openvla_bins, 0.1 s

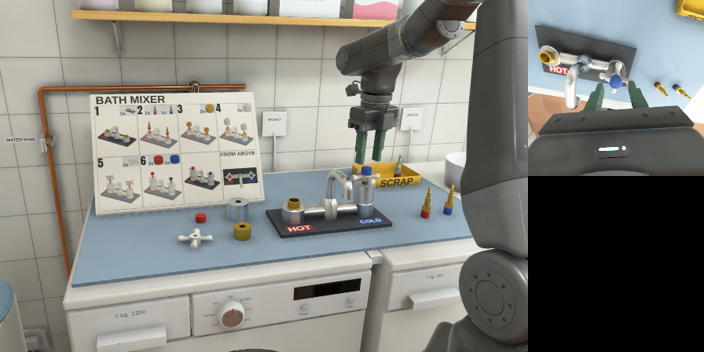R 247 -44 992, -3 93 36, 85 -16 50, 44. Base. Camera 471, 3 -93 -36

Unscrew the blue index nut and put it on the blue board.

128 133 130 128 128 128 102 128 128 128
